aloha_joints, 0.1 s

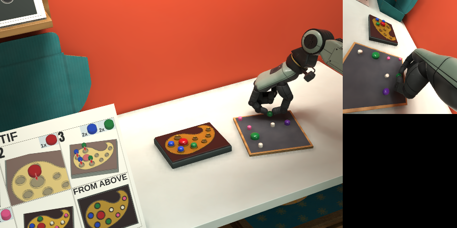R joints -28 12 91 22 -73 -38, 523 338 28, 0 0 -100, 42 91 0, 2, tips 22 40 129, 24 69 131, 8 53 81, -13 49 72. Torso joints 693. Camera -843 790 899, 85 -10 -51, -16 -99 -7
[-0.490, 0.210, 1.587, 0.389, -1.274, -0.656, 0.02, 0.022, 0.040, 0.129, 0.024, 0.069, 0.131, 0.008, 0.053, 0.081, -0.013, 0.049, 0.072, 0.693]

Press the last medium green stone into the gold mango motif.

[-0.573, 0.258, 1.576, 0.349, -1.284, -0.577, 0.00, 0.023, 0.043, 0.127, 0.025, 0.066, 0.130, 0.008, 0.053, 0.079, -0.013, 0.050, 0.071, 0.693]
